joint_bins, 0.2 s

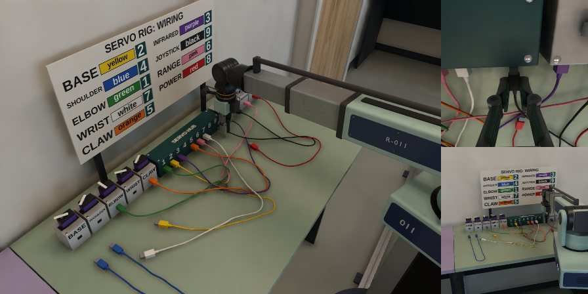R joints 82 83 141 141 0 -83 -10, 156 -728 839, 0 0 -100, -95 -32 0, 15. Torso joints 672. Base. Camera 752 72 1608, -44 -62 -65, -82 58 1

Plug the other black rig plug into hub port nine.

128 128 130 130 128 128 128 0 128 128 128 128
